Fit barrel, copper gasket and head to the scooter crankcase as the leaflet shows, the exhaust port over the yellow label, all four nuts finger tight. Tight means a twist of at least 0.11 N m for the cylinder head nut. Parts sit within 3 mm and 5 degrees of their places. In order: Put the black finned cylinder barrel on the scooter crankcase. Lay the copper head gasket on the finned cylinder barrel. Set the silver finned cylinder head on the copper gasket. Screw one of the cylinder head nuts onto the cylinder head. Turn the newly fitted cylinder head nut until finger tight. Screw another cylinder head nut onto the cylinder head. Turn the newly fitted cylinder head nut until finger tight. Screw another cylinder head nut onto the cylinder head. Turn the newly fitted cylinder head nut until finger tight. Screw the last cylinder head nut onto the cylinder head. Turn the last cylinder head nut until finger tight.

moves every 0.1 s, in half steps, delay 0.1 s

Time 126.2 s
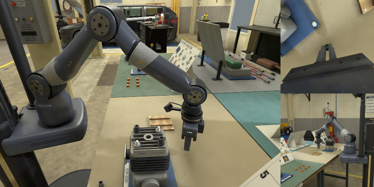C527 R541613369499600500528500596012e474507390

R478396486500464500500
R465402477500442500500
R457414471502424501500
R453426469501416503500
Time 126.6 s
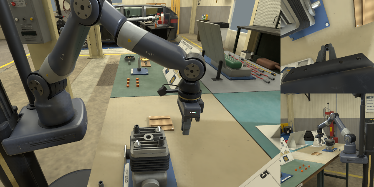C527 R534592365500600500487500599012e463496390

R451434468499414502500
R453438469500416500500
R452440466500416500500
R449450464499416502500
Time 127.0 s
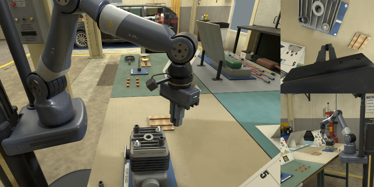C527 R524578357500600500430500571012e452488389

R445460462499414502500
R442472461500414500500
R436482458500414500500
R433496456500414500500
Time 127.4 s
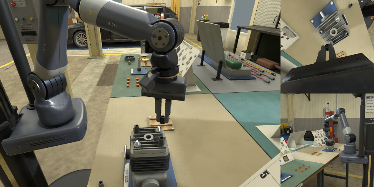C527 R509572348500600500400500506012e442483388

R434504454500416500500
R438508459499424502500
R446510465499436502500
R466516478500460500500
